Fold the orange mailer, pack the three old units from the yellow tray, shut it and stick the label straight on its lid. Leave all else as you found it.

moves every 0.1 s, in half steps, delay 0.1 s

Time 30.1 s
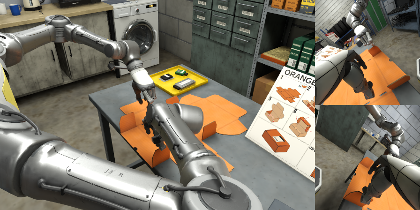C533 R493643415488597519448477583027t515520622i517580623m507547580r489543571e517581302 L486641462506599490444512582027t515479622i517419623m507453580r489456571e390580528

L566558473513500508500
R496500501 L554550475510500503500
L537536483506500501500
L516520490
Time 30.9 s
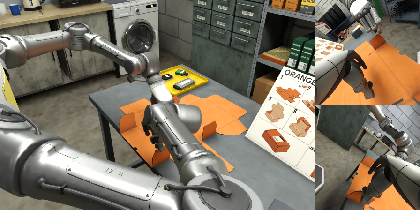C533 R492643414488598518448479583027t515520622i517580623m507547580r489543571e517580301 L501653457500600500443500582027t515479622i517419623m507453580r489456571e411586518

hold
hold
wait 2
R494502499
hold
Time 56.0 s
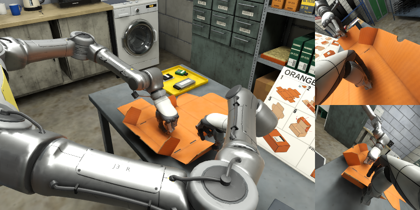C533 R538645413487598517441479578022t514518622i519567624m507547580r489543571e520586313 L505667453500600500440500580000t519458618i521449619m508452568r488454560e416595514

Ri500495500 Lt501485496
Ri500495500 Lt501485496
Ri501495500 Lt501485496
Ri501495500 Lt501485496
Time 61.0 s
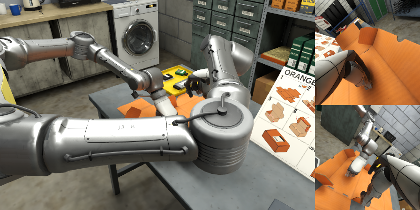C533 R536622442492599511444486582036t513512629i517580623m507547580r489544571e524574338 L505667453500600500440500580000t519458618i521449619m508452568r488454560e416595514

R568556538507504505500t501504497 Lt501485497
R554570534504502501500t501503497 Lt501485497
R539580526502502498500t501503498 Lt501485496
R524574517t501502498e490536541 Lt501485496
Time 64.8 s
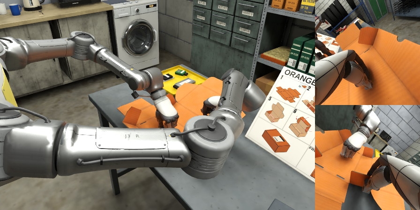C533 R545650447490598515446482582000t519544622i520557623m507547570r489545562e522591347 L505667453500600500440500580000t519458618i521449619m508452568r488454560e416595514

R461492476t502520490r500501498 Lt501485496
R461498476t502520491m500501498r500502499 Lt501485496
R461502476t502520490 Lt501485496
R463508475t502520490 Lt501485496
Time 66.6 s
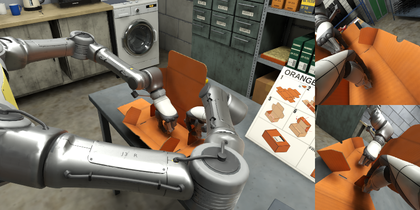C533 R529653435490598515446482582000t519544621i520558623m507548567r489547560e522591328 L504667453500600500439500579000t519458619i520445620m507452570r489455563e415594514

Rt502520491 L477412517497496495500r500501506
Rt502520491 L467414522493498493500m500500502e457452530
Rt502520491 L454418528487502490500m500500504
Rt502520491 L443426531482504487500
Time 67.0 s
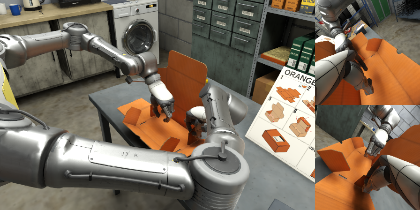C533 R529653435490598515446482582000t519544621i520557623m507548567r489547560e522591328 L500649457503600498437504577016t516472622i517427623m507453577r489457571e408585520

Rt501520491 L433442533480504487500
Rt501520491 L427456532478502485500
Rt501520491 L421480530480502485500
Rt501520491 L418502527482502487500
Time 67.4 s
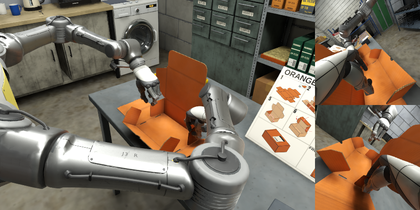C533 R529653435490598515446482582000t519543621i520557623m507548567r489547560e522591328 L487636463514598484440521577016t516472622i517426623m507453580r489457571e387581528

Rt501520491 L431512521485502492500
Rt501520491 L451514516489502494500e453506504
Rt501520491 L475510509e480504501
Rt501520491 L489506505498500500500
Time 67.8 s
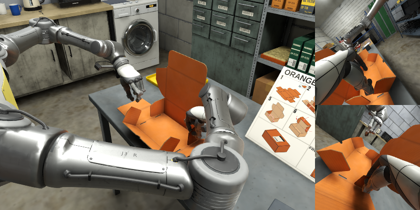C533 R529653435490598515446482582000t519544621i520557623m507548567r489547560e522591328 L473637467521594473443534575016t516472622i517426623m507453580r489457571e369583531

Rt501520491
Rt501520491
Rt501520491
Rt501520491
Rt501520491
Rt501520491 L498502500
Rt501520491i504481488
Rt501520491
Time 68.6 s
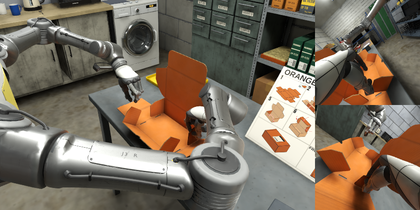C533 R529653435490598515446482582000t519543621i520557623m507548567r489547560e522591328 L473637467521594473443534574016t516472622i517426623m507453580r489457571e368583531

Rt501520491
Rt501520491
Rt501520491 L498502502t501496500i501503500
Rt501520491 L498506502t501494500i501505500
Rt501520491 L498512502
Rt501520491 L498518502t501494500i500505500
Rt501520491 L498522502t501494500i500505500
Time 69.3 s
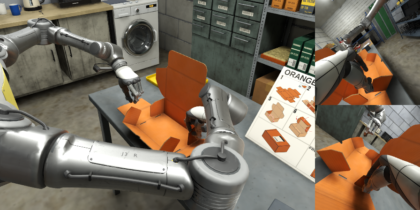C533 R529653435490598515446482582000t519543621i520557623m507548567r489547560e522591328 L473639467521594473443534574009t517467623i518430624m507453580r489457571e368584531

Rt501520491 L496526501t501495500i500505500
Rt501520491 L496526501t501494500i501505500
Rt501520491 L496526501t501495500i501505500
Rt501520491 L498522502t501495500i501505500
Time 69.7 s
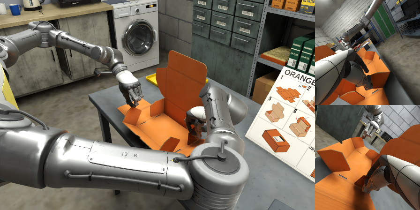C533 R529653435490598515446482582000t519543621i520557623m507548567r489547560e522591328 L472644467521594473443534574000t518459623i519437624m507453580r489457571e369588530

Rt501520491 L498516502t501496500i500505500
Rt501520491 L498510502t500499500i500501500
Rt501520491 Lt501492497i501508496m500500499r500500498
Rt501520491 Lt502485493i503515491m500500496r500500497
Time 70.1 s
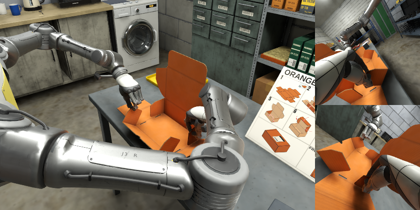C533 R529653435490598515446482582000t519543621i520557623m507548567r489547560e522591328 L472647467521594473443534574000t518456623i519439625m507453580r489457571e369589530

Rt501520491 Lt502479489i504520487r500500497
Rt501520491 L498500500t502480489m500500497r500500497
Rt501520491 Lt502479490i503521487m500500497r500500497
Rt501520491 Lt502479490m500500497r500500497
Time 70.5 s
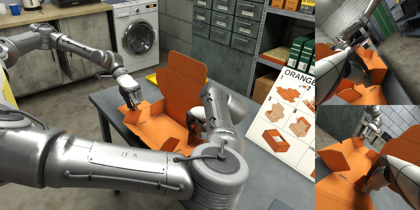C533 R529653435490598515446482582000t519543621i520557623m507548567r489547560e522591328 L472647467521594473442534574000t519455622i520440624m507453576r489457567e369589530

Rt501520491 Lt502479489m500500497r500499497
Rt501520491 Lt502479489m500500497r500499497
Rt501520491 L502500502t502479489m500500497r500499497
R496508501t501520491 L509502507496500497500t502479490m500500497r500499497
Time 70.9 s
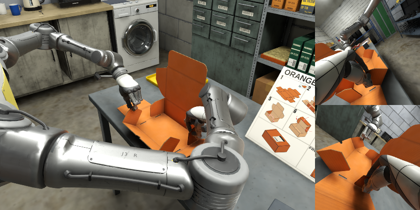C533 R529653435490598515446482582000t519543621i520557623m507548567r489547560e522591328 L472647467521594473442534574000t519455622i520440624m507453572r489456563e369589530

Rt501520491 L518504513494498497500t502479490m500499497
Rt501520491 L526506516492496499500t502479490r500499499
R498508502t501520491 L532510518490496499500t502479490r500498499e525524493
Rt501520491 L534516519488496498500t502479490e527530492
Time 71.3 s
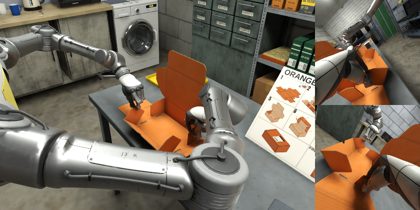C533 R529654435490598515446482582000t519543621i520557623m507548567r489547560e522591328 L477648469522593470441537571000t519455622i520439624m507452568r489454561e372593529

Rt501520491 L532520518488496502500t502479490
Rt501520491 L528524516487496504500t502479490
Rt501520491 L524528513485494506500t502479490i504522486
Rt501520491 L519528511483492510500t502480491
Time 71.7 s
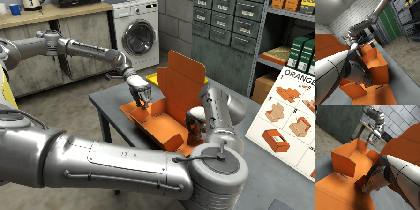C533 R529654435490598515446482582000t519543621i520557623m507548567r489547560e522591328 L483650472521591464438541567000t519455622i520439625m507452568r489453560e375597528

Rt501520491 L513526508480492511500t502480491
Rt500520491 L508522503480492511500t502480492
Rt500520491 L502516502485494508500t502481492
Rt500520491 Lt502481492
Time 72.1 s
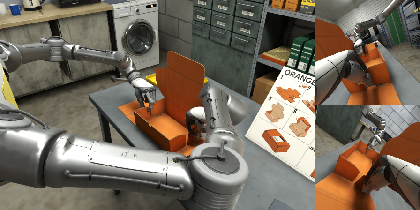C533 R529654435490598515446482582000t519543621i520557623m507548567r489547560e522591329 L486654474515586452431544557000t519455621i519438625m507452568r489453560e379604525

Rt500520491 Lt502481492i505523485
Rt500520491 L498510498t502481492
Rt500520491 Lt502481492
Rt500511496i502489494 Lt501481493
Rt500501500i500499500 Lt501481493
R498502500t500499500i500501500 Lt501481492i505523484
R498500500 Lt501481493
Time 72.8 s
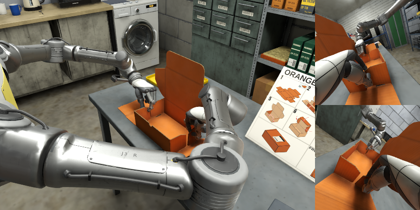C533 R529654435490598515446482582000t518543622i519559624m507548567r489547560e522591329 L486654474515586451431544557000t519455621i519438625m507452568r489453560e379604525

R498498502t500499500i500501500 Lt501481493
Rt500499500 Lt501481493i505524484
R498492502t499495500i499504500 Lt501481493
R496482499t499491500i499509500m500499506r500498505 Lt501482493
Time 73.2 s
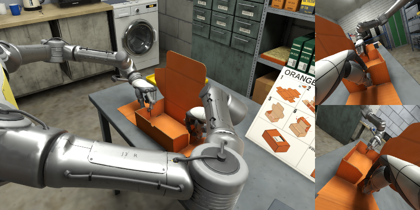C533 R529653435489598515446481582000t518540622i519561624m507548567r489547560e522591329 L486654474515586451430544556000t519454621i519438625m507452568r489453560e379604525

R494470497t498489500i499511500m500498508 Lt501482493
R493456495t499491500i499510500m500498508r500499506 Lt501482493
R491440491504500503500m499500506r500499506e502472482 Lt501482493
R488428484507498505500m499501504r500499505e500470470 Lt501482493
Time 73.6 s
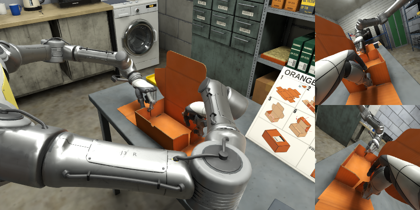C533 R528646434489598516446481582014t516529622i518572624m507546576r489545567e522588327 L486654474515586451430544556000t519454621i519438625m507452568r489453560e379604525

R485424476511498508500m500501503e498474459 Lt501482493
R482424469513496510500 Lt501482493i506524483
R484430470513496510500r500500501 Lt500482493
R487448476511496510500t500500501 Lt500482493
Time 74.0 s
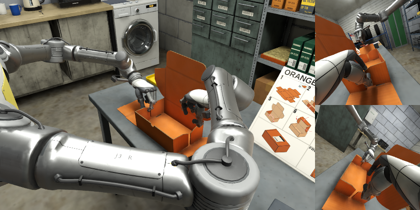C533 R525630429484596524446471579016t516528622i518574624m507547580r489544571e522582318 L486654474515586451430544556000t519455621i519438625m507452568r489453560e379604525

R492468487 Lt500482493
R495486495 Lt500482493
Lt500482494
Lt500483494
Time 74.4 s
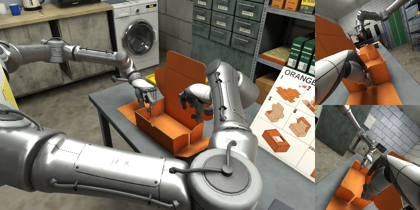C533 R524624426481594527446467577016t516528623i518574624m507547580r489544571e521580314 L486654474515586451430544556000t519454621i519438625m507452568r489453560e379604525

Lt500483493
Rt500499500i500501501 Lt500483493
Rt499494505i500509507m499501509 Lt500483493i506525482
Rt496481511i502523512m498513534 Lt500483493
Rt494470510i504531509m499535549 Lt500483494
Rt495470504i507525503m501559540 Lt500483494
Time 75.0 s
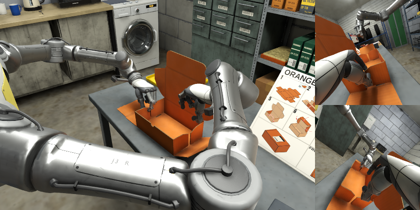C533 R524624426480594527446467577042t513515632i518593635m505553606r489544571e521580314 L486654474515586451430544556000t519455621i519438625m507452568r489453560e379604525

Ri506512499m502550518 Lt500483494
Ri504504499m501526502 Lt500483494
Rm500510500 Lt500483494
Lt500483494
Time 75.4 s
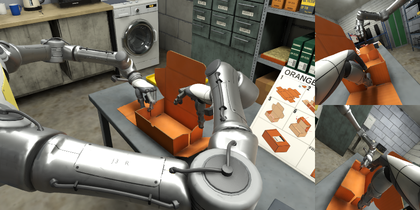C533 R524624426480594527446467577103t509491633i525611635m507608635r489544571e521580314 L486654474515586451430544556000t519455621i519438625m507452568r489453560e379604525

R501500496502500500500t501504501i500496501m500495501 Lt500483494
R510502485502502500500t501507501i500492501m500490500 Lt499483494
R521504467504506503500t502510500i500490500m500489499 Lt499483494
R536508446505510505500t502510500i500490500m500490500e485506449 Lt499483494i506525481
